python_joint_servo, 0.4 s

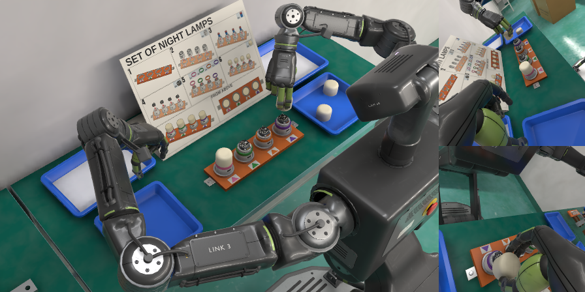R joints 89 39 -77 90 125 -94 -73, 420 -127 114, -1 -1 -100, -62 79 0, 36, tips 15 20 124, 23 71 125, 6 71 125, -9 41 57, -22 41 52. L joints 112 70 -96 92 129 -83 -55, 431 313 170, -2 0 -100, -17 98 0, 40, tips 15 -9 124, 15 -84 125, 7 -43 74, -10 -40 66, -22 -39 59. Torso joints 288. Base. Camera -256 712 1106, 50 -44 -75, -66 -75 0
right.servo_j([1.556, 0.688, -1.341, 1.566, 2.189, -1.632, -1.267])
right.gripper.move(0.036)
right.move_thumb(0.015, 0.020, 0.124)
right.move_index(0.023, 0.071, 0.125)
right.move_middle(0.006, 0.071, 0.125)
right.move_ring(-0.009, 0.041, 0.057)
right.move_little(-0.022, 0.041, 0.052)
left.servo_j([1.958, 1.217, -1.683, 1.605, 2.257, -1.457, -0.954])
left.gripper.move(0.040)
left.move_thumb(0.015, -0.009, 0.124)
left.move_index(0.015, -0.084, 0.125)
left.move_middle(0.007, -0.043, 0.074)
left.move_ring(-0.010, -0.040, 0.066)
left.move_little(-0.022, -0.039, 0.059)
torso.move(0.288)
base.move(0.000, 0.000, 0.000)

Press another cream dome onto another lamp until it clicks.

right.servo_j([1.578, 0.475, -1.350, 1.537, 2.172, -1.534, -1.142])
right.gripper.move(0.021)
right.move_thumb(0.018, 0.051, 0.115)
right.move_index(0.022, 0.055, 0.121)
right.move_middle(0.006, 0.057, 0.120)
right.move_ring(-0.010, 0.042, 0.057)
right.move_little(-0.021, 0.041, 0.052)
left.gripper.move(0.039)
left.move_middle(0.007, -0.043, 0.075)
left.move_little(-0.021, -0.039, 0.059)
